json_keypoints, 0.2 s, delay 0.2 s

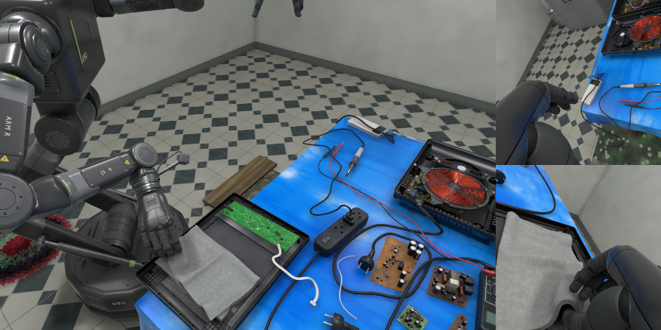R 303 -430 42, 21 -27 -94, 20 -93 31, 20, tips 15 29 124, 21 65 125, 4 63 125, -13 64 122, -28 66 109. L 600 -3 447, -1 0 -100, -100 0 1, 96, tips 15 12 123, 21 -106 124, 4 -106 125, -13 -107 122, -28 -104 102. Camera 428 -914 667, 8 77 -63, 99 -10 0
{"right": {"points": [277.9, -398.3, 154.9, 298.5, -411.8, 35.8, 306.5, -448.7, 48.0], "thumb": [15.2, 29.4, 124.2], "index": [21.0, 65.4, 125.0], "middle": [3.9, 62.9, 125.1], "ring": [-12.6, 64.0, 121.5], "little": [-27.7, 65.9, 109.2]}, "left": {"points": [600.7, -3.8, 566.9, 542.0, -3.5, 447.2, 658.0, -3.4, 446.5], "thumb": [15.1, 12.0, 123.1], "index": [21.1, -105.7, 124.2], "middle": [4.0, -106.2, 125.3], "ring": [-12.5, -106.9, 121.5], "little": [-28.1, -104.4, 102.2]}}

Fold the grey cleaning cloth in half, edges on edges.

{"right": {"points": [277.0, -401.2, 156.3, 298.9, -420.5, 39.1, 304.4, -445.9, 47.5], "thumb": [15.3, 35.7, 124.2], "index": [21.0, 59.2, 125.0], "middle": [3.9, 54.9, 125.1], "ring": [-12.6, 55.9, 121.5], "little": [-27.8, 57.8, 109.2]}, "left": {"points": [600.7, -3.9, 566.8, 542.1, -3.6, 447.1, 658.1, -3.5, 446.5]}}
